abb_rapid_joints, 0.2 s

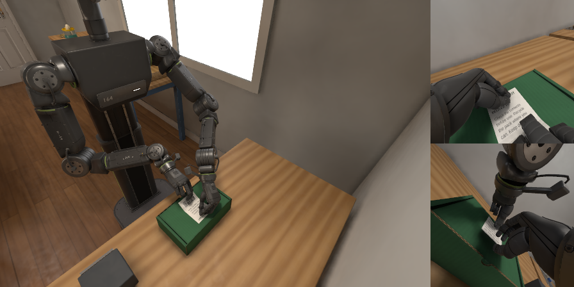R joints 11 10 -51 100 -41 -65 55, 492 -15 901, 45 -13 -88, 89 8 44, 14, tips 13 26 104, 20 53 105, 5 52 105, -8 34 55, -18 32 50. L joints 42 20 -64 76 35 -38 60, 580 -12 888, -4 -50 -86, -100 7 0, 0, tips 13 -34 105, 20 -41 105, 5 -37 102, -9 -35 51, -18 -33 46. Torso joints 837. Base. Camera 876 -274 1563, -52 55 -65, 72 70 3
T_ROB_R: MoveAbsJ [10.5,9.9,-51.4,100.2,-41.1,-65.0,55.4], vmax, fine, tool0;
T_ROB_R: g_MoveTo 14.1;
T_ROB_R: Set_thumb [12.9,25.8,104.1];
T_ROB_R: Set_index [20.2,52.7,105.1];
T_ROB_R: Set_middle [4.8,52.2,104.9];
T_ROB_R: Set_ring [-8.1,33.8,55.5];
T_ROB_R: Set_little [-17.7,32.4,49.5];
T_ROB_L: MoveAbsJ [42.5,20.1,-64.3,75.6,34.8,-38.4,59.9], vmax, fine, tool0;
T_ROB_L: g_MoveTo 0.0;
T_ROB_L: Set_thumb [13.5,-33.7,104.7];
T_ROB_L: Set_index [19.9,-41.2,105.3];
T_ROB_L: Set_middle [4.5,-36.6,101.8];
T_ROB_L: Set_ring [-8.7,-34.7,51.0];
T_ROB_L: Set_little [-17.9,-33.3,46.4];
Set_torso [837.5];
Set_base [0.0,0.0,0.0];

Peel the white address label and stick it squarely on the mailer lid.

T_ROB_R: MoveAbsJ [10.6,9.9,-51.3,100.2,-40.7,-65.1,55.1], vmax, fine, tool0;
T_ROB_R: g_MoveTo 14.2;
T_ROB_R: Set_thumb [12.6,25.4,104.1];
T_ROB_R: Set_index [20.2,52.8,105.1];
T_ROB_R: Set_middle [4.9,52.3,104.9];
T_ROB_R: Set_ring [-8.3,33.5,54.9];
T_ROB_R: Set_little [-17.5,32.5,49.5];
T_ROB_L: MoveAbsJ [42.3,20.0,-64.4,75.0,34.9,-37.9,59.6], vmax, fine, tool0;
T_ROB_L: Set_thumb [13.3,-38.0,102.9];
T_ROB_L: Set_index [19.3,-39.3,104.1];
T_ROB_L: Set_middle [4.9,-40.0,104.7];
T_ROB_L: Set_ring [-8.4,-34.5,51.2];
T_ROB_L: Set_little [-17.5,-33.3,46.3];
